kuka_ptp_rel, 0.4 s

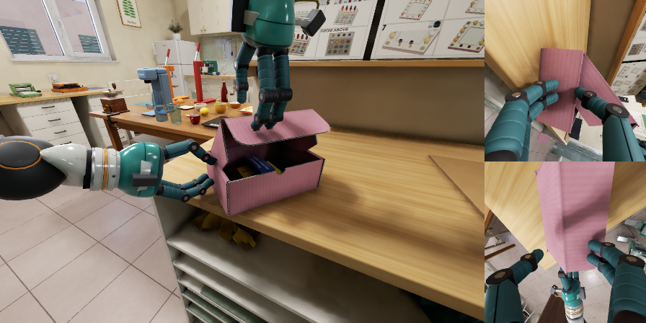R joints 100 55 -81 107 -96 76 64, 493 -106 1008, 30 4 -95, -94 -18 -30, 67, tips 0 -42 146, 12 42 147, -12 42 147. L joints 58 47 -71 94 -69 8 -48, 514 -20 882, 37 -86 -35, 14 -32 94, 24, tips 0 23 146, 12 -18 147, -12 -18 147. Torso joints 484. Base. Head -13 28. Camera 196 -20 1068, 86 -20 -47, -23 -97 0

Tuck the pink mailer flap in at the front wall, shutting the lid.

R: PTP_REL {A1 -3.42, A2 -0.27, A3 -2.12, A4 2.39, A5 -5.60, A6 -3.37, A7 3.10}
R: GRIP(49.8)
R: SET_thumb({thumb_x 0.0, thumb_y 7.9, thumb_z -0.7})
R: SET_index({index_x 0.0, index_y -6.2, index_z -0.8})
R: SET_middle({middle_x 0.0, middle_y -7.1, middle_z -0.9})
L: PTP_REL {A1 -0.51, A2 -0.38, A3 0.42, A4 -0.42, A5 0.08, A6 0.34, A7 -0.47}
L: GRIP(7.3)
L: SET_thumb({thumb_x 0.0, thumb_y -2.1, thumb_z -1.2})
